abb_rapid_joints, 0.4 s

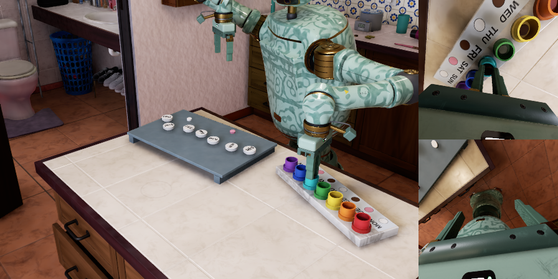R joints 137 33 -88 125 -91 110 -123, 354 -97 224, 0 0 -100, 0 -100 0, 110. L joints 98 103 -82 106 129 -112 -18, 356 567 70, -1 0 -100, 84 55 -1, 18. Torso joints 205. Base. Camera 974 1478 701, -30 -84 -44, -94 34 -1
T_ROB_R: MoveAbsJ [137.4,32.6,-87.7,124.5,-91.5,110.3,-123.1], vmax, fine, tool0;
T_ROB_R: g_MoveTo 110.0;
T_ROB_L: MoveAbsJ [98.0,103.2,-81.8,105.8,128.6,-111.7,-17.7], vmax, fine, tool0;
T_ROB_L: g_MoveTo 17.5;
Set_torso [204.6];
Set_base [0.0,0.0,0.0];

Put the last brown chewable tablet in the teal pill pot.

T_ROB_L: MoveAbsJ [97.9,103.5,-81.7,106.5,128.6,-111.7,-17.3], vmax, fine, tool0;
T_ROB_L: g_MoveTo 15.6;
Set_base [-0.1,0.2,0.0];
